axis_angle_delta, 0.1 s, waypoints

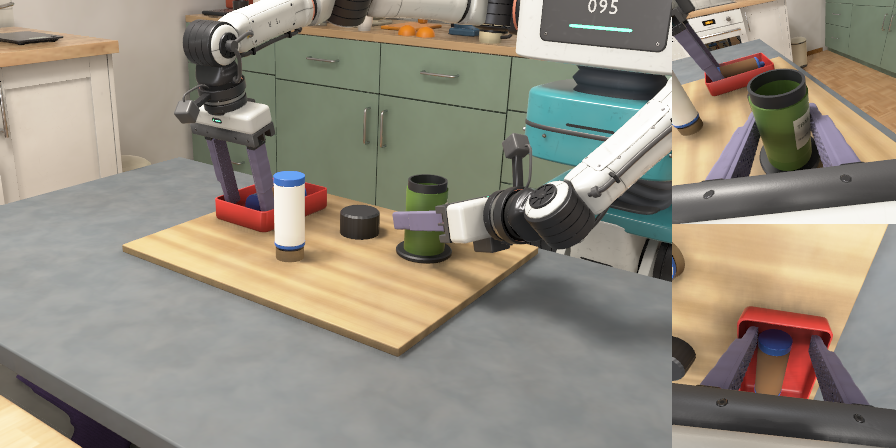R 565 -350 46, -26 -3 -96, 9 -100 0, 66. L 476 -87 64, -26 -92 -31, -96 27 0, 57. Base. Camera 1311 499 431, -70 -62 -35, -67 74 1

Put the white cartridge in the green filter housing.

right position: 0.5 1.5 6.4; rotation: 0.16 0.80 -0.58 0.1
left position: 0.0 0.0 -0.1; rotation: 0.25 0.10 0.96 0.8; gripper: 4.7
base: 0.1 0.0 0.0
